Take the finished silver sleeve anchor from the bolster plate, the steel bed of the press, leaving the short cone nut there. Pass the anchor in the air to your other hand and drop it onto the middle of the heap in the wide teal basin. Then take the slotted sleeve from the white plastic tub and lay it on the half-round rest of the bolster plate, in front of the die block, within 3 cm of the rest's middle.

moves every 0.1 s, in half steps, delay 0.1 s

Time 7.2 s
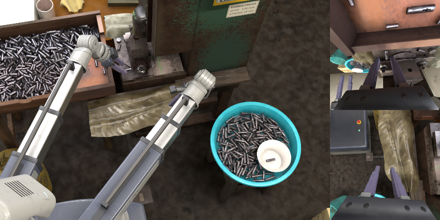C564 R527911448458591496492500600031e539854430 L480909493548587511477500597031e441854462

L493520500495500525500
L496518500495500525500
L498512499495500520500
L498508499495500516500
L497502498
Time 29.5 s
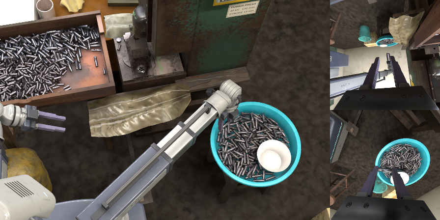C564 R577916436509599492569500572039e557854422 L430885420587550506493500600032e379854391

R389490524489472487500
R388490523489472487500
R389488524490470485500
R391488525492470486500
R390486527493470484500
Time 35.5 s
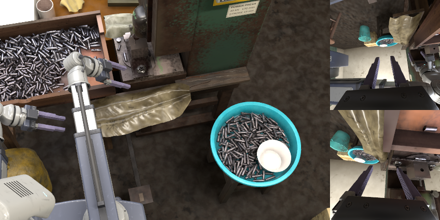C564 R484897476571568516478500598071e445854441 L430885420587550506493500600032e379854391

hold
hold
hold
hold
hold
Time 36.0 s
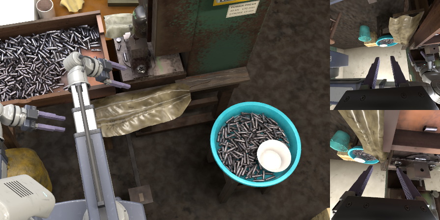C564 R484897476571568516478500598071e445854441 L430885420587550506493500600032e379854391

done
